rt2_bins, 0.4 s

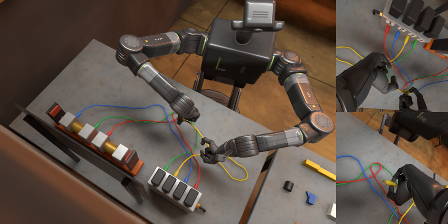R 405 -153 939, 31 -10 -95, -85 42 -32, 2, tips 17 34 106, 18 58 108, 6 45 63, -10 43 56, -22 42 51. L 511 -52 985, -43 -76 -48, -56 -18 81, 14, tips 17 -26 107, 18 -68 108, 6 -43 74, -10 -41 66, -21 -39 60. Base. Camera 855 -111 1943, -43 -11 -90, -29 96 2

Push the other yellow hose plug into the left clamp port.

0 139 104 127 117 107 183 253 128 128 128 128 128 128 128 128 128 128 128 128 128 128 128 128 128 128 128 128 128 217 128 128 128 128 128 128 128 128 128 128 128 128 128 128 128 128 128 128
